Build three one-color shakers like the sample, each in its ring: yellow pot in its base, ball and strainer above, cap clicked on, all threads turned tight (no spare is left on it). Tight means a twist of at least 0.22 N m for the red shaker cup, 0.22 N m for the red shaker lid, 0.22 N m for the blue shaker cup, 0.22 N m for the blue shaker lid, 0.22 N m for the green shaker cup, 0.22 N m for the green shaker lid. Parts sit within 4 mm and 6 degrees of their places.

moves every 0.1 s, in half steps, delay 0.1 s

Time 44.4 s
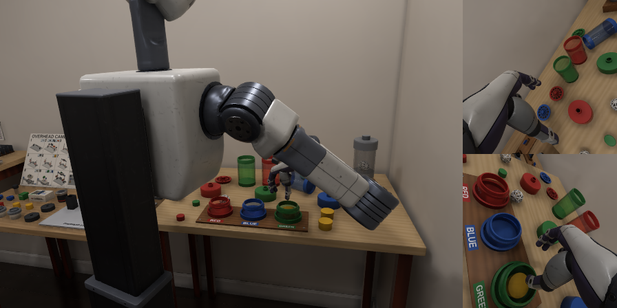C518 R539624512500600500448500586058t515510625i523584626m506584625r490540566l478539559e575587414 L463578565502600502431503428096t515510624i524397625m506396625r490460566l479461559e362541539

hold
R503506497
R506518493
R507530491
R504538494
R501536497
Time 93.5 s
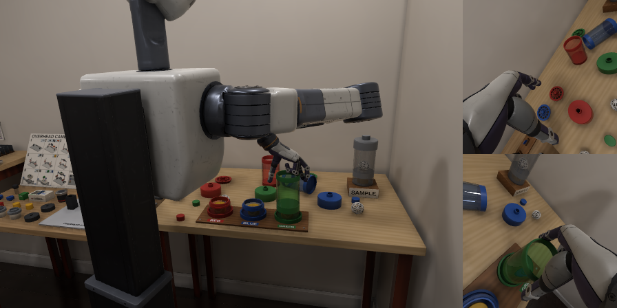C518 R544606504500600500600500503096t514487623i523603625m506606625r490541563l478539556e583538457 L463577565502600502431503428096t515510624i524397625m506396625r490460566l479461559e362541539

R508428521494486500500r500500502e492404503
R513438542491478499500r500500502l500500502e489420504
R524460572490472497500r500499501e485448512
R533482596489470498500l500500501e484480521
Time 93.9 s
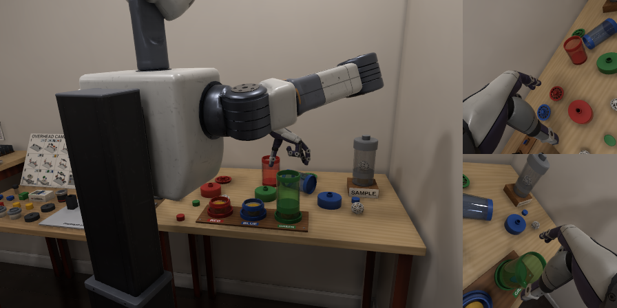C518 R546593509500600496599500514096t515487623i523606624m506606625r490541566l478539558e582521458 L463577565502600502431503428096t515510624i524397625m506396625r490460566l479461559e362541539

R538494610489470498500e478492532
R538500616490468497500e475500537
R538506614492468495500e473514542
R536518610492468495500
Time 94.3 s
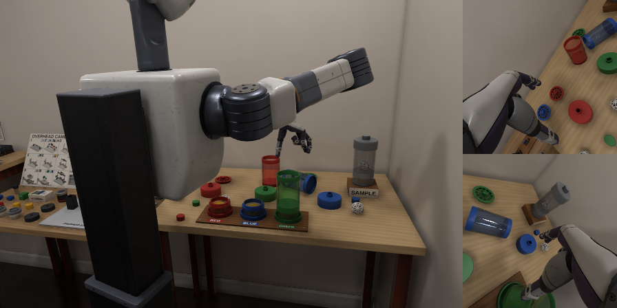C518 R553591531504599488594501535096t515487623i523606624m506606625r490540566l478539559e577517464 L463577565502600502431503428096t515510624i524397625m506396625r490460566l479461559e362541539

R534538603492468495500
R533558595492468495500
R530574587493468492500
R527584580493468492500
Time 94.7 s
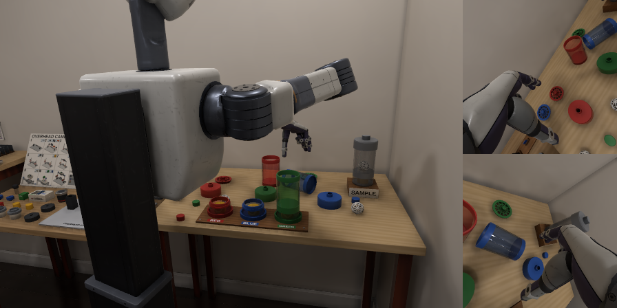C518 R560599551510598483584501555096t515487623i523606624m506606625r490540566l478539559e571524473 L463577565502600502431503428096t515510624i524397625m506396625r490460566l479461559e362541539

R520584567493472494500e459552540
R517576553496478495500
R510556533
R504538516501494497500
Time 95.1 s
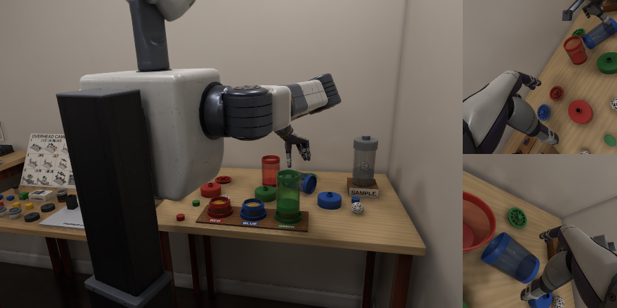C518 R565614563517597481573501569096t515487623i523606624m506606625r490540566l478539559e563534481 L463578565502600502431503428096t515510624i524397625m506396625r490460566l479461559e362541539

R501520504
R500508500
hold
hold
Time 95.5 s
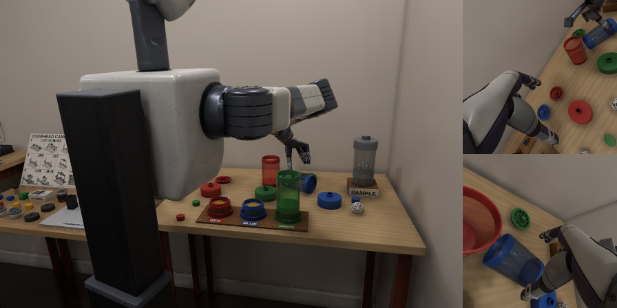C518 R565618565518597482572500570096t515487623i523606624m506606625r490540566l478539559e561538482 L463577565502600502431503428096t515510624i524397625m506396625r490460566l479461559e362541539

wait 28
R500502500
R500510500
R500522500
R499540503
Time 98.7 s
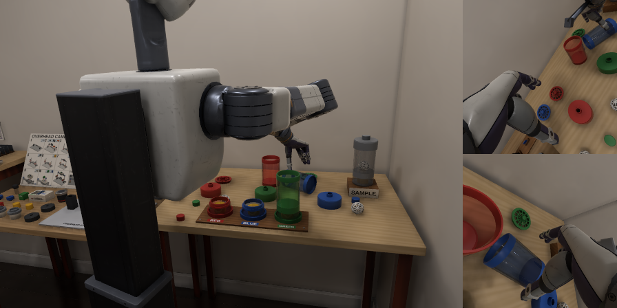C518 R565619564518597482572500570096t515487623i523606624m506606625r490540566l478539559e561538482 L463577565502600502431503428096t515510624i524397625m506396625r490460566l479461559e362541539

R501552502
R500558500
R500554500
R500542500e485522506
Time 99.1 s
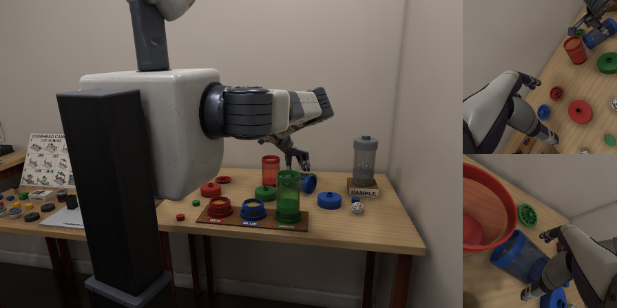C518 R565628565518597481572500570096t515487623i523606624m506606625r490540566l478539559e559545483 L463578565502600502431503428096t515510624i524397625m506396625r490460566l479461559e362541539

R500528500
R500512500500500500500
hold
hold
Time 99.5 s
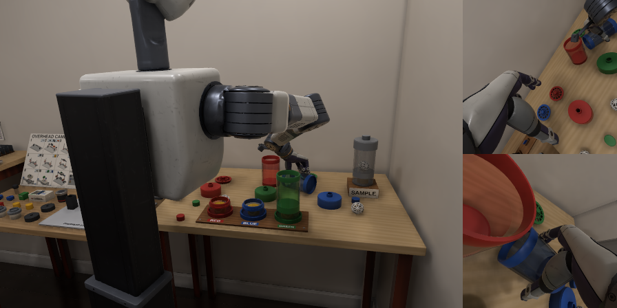C518 R565634565518597481572500570096t515487623i523606624m506606625r490540566l478539559e556548484 L463578565502600502431503428096t515510624i524397625m506396625r490460566l479461559e362541539

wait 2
Rt500511501i500495501m500494500
hold
Rt500509501i500495500m500494500
Rt500508500m500494500
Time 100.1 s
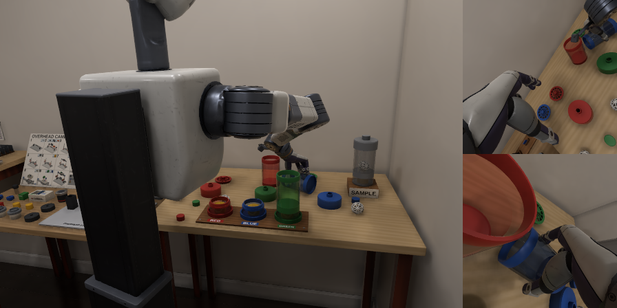C518 R565634565518597481572500570087t515497624i523598627m506601625r490540566l478539559e556548484 L463578565502600502431503428096t515510624i524397625m506396625r490460566l479461559e362541539

Rt500507501m500494501
Rt500502500i501505498m500494500
Ri501508498m500495500
Rm500495500
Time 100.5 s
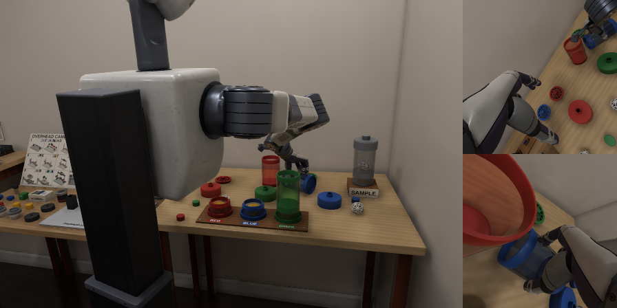C518 R565634565518597481572500570080t515501624i523597627m506594625r490540566l478539559e556548484 L463578565502600502431503428096t515510624i524397625m506396625r490460566l479461559e362541539

Rt500503500i500505498m500499500
Rt500515501i500496501m500495500r500500499l500500499
Rt501526499i499490502m500490499r500500497l500500497
Rt501532497i499489502m500484498l501500497
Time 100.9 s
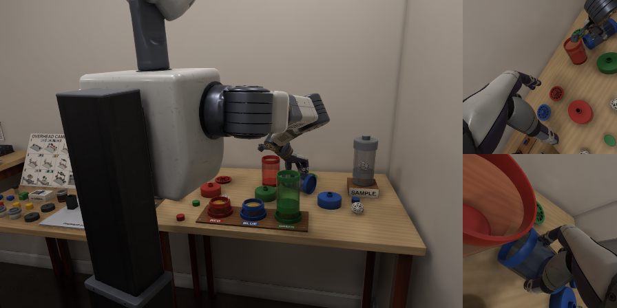C518 R565634565518597481572500570077t515503624i523598627m506593625r490540565l478539558e556548484 L463578565502600502431503428096t515510624i524397625m506396625r490460566l479461559e362541539

R501494502r500500497
R500484500t501531497m500483499r500500497l501501498
R497464497501496502500l500501498
R490444489504492505500i500493501r500500497l500500498
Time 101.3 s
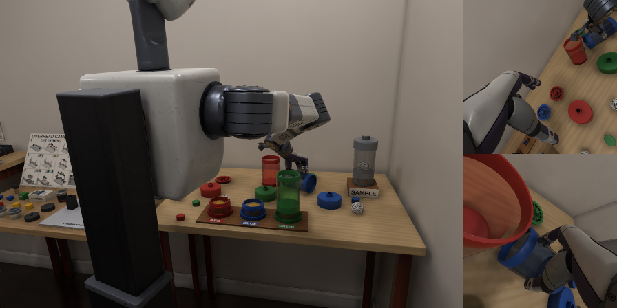C518 R565632565518597482572500570075t515503625i523595627m506592625r490540561l479540555e557547484 L463578565502600502431503428096t515510624i524397625m506396625r490460566l479461559e362541539

R480430473511482513500m500484498r500500497l500500498
R464428454519468523500e591438424
R453430436523456532500r500501498l500501498e600440401
R446434428520448537500
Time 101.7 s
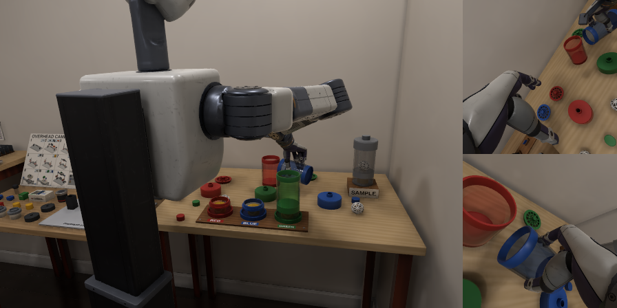C518 R559619559510599493559500581075t515503625i523595627m506592625r490540558l479540553e569538475 L463578565502600502431503428096t515510624i524397625m506396625r490460566l479461559e362542539

R445442431520446542500
R449456438517444545500r499501499l500501499
R459470451512448545500
R473486467507456538500
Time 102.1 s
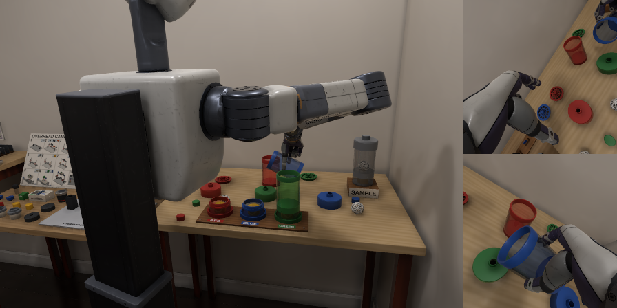C518 R548609546482598504525500597075t515503625i523595627m506592625r490541557l478542551e585532453 L463577565502600502431503428096t515510624i524397625m506396625r490460566l479461559e362542539

R481496477504460535500r500501499e514514469
R486500484502464533500e510552471
R486502484500462534500e505586473
R484504480498460535500e497596480
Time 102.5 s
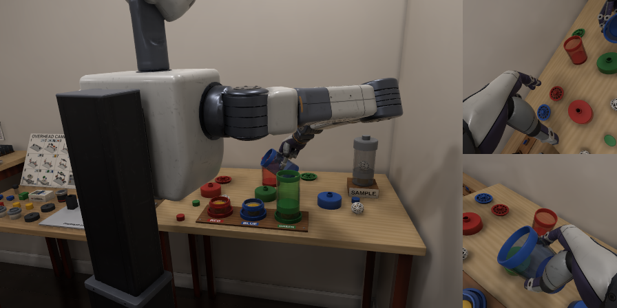C518 R543607541459591498498501600075t515503625i523595627m506592625r490542556l478542551e589535444 L463578565502600502431503428096t515510624i524397625m506396625r490460566l479461559e362542539

R481502477495454538500e486580503
R474504475490450542500
R470504477486446543500
R468504476482444543500
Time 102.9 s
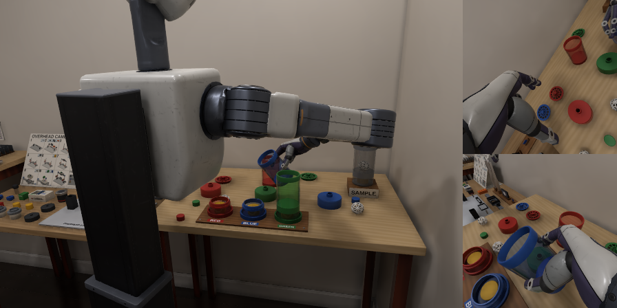C518 R538607536439576477466501594075t515503625i523595627m506592625r490542556l478542551e587552444 L463577565502600502431503428096t515510624i524397625m506396625r490460566l479461559e362541539

R458504466477444541500
R447504455474444539500
R436506442470446534500
R426506433467446531500t503532496i500494501m499484498r500501500
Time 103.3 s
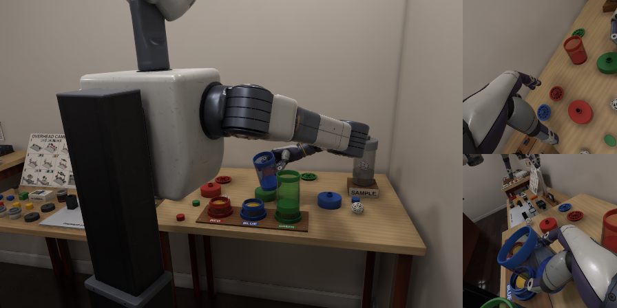C518 R529607527436552443433500574075t514503625i523595627m506592625r490542556l478542551e576562458 L463578565502600502431503428096t515510624i524397625m506396625r490460566l479461559e362541539

R429516434468452524500
R443524449474462516500
R464526466482476509500
R483524483491488503500
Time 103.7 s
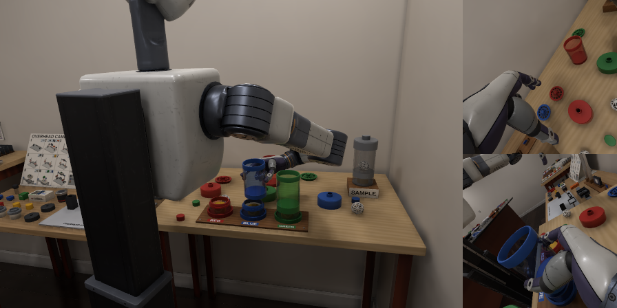C518 R516610514451529418414500551075t515503624i523595627m506592625r490543556l478542551e566570467 L463578565502600502431503428096t515510624i524397625m506396625r490460566l479461559e362541539

R495516493496496501500
hold
hold
hold
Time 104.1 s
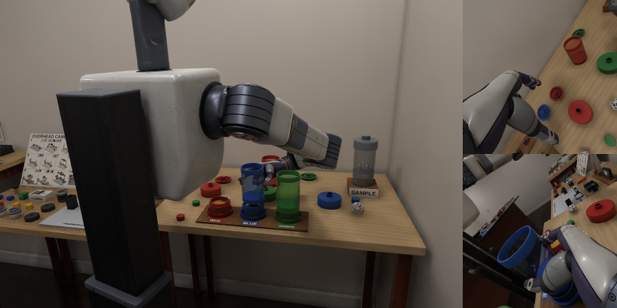C518 R515613513453526415412500548075t515503624i523595627m506592625r490543556l478542551e562572468 L463578565502600502431503428096t515510624i524397625m506396625r490460566l479461559e362541539

R498502501
R497504499
R499510496
R498514494
R499516496
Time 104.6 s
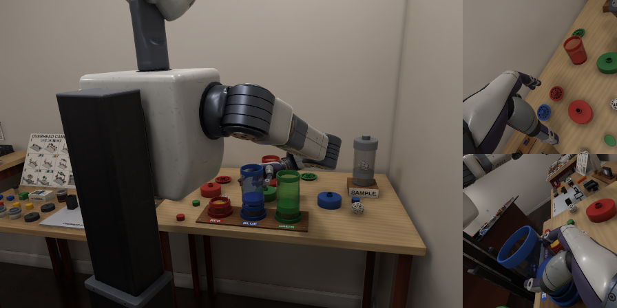C518 R515614512453526415412500548075t515503624i523595627m506592625r490543556l478542551e562573468 L463578565502600502431503428096t515510624i524397625m506396625r490460566l479461559e362541539

R499514498
R500512500
R500508500
hold
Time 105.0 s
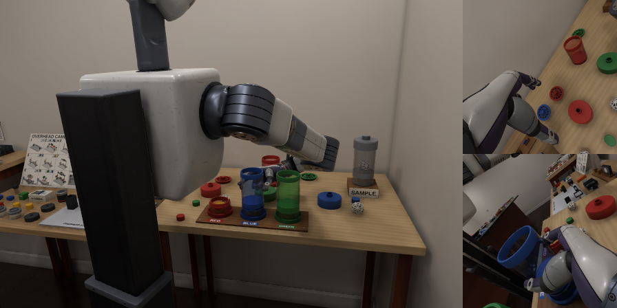C518 R515617512453526415412500548075t515503624i523595627m506592625r490543556l478542551e561574468 L463578565502600502431503428096t515510624i524397625m506396625r490460566l479461559e362541539

hold
Rt500524499i500496501m500488499
R500500500t500508500i500499500m500496500
Rt500499500i500501500m500501500
Rt500497500i500502500m500503500
Rt500496500m500505500
Rt500485498i500506499m500513500r500499502l500498504
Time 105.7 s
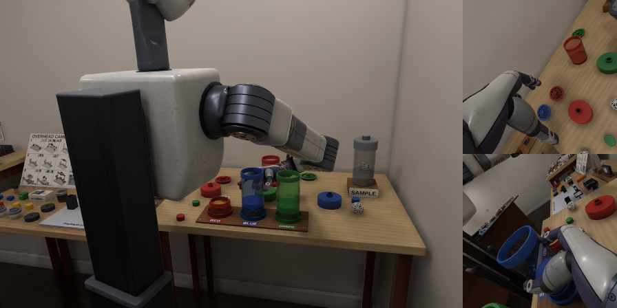C518 R515617512453526415412500548079t515501624i524596627m506594625r490543556l478542551e561574469 L463578565502600502431503428096t515510624i524397625m506396625r490460566l479461559e362541539

Rt500488499i500507498m500511500r500498506l500499503
Ri500506498m500506500r500499504l501498505
Ri500505499l500500503
R500498500t500501500r500500502l500500503
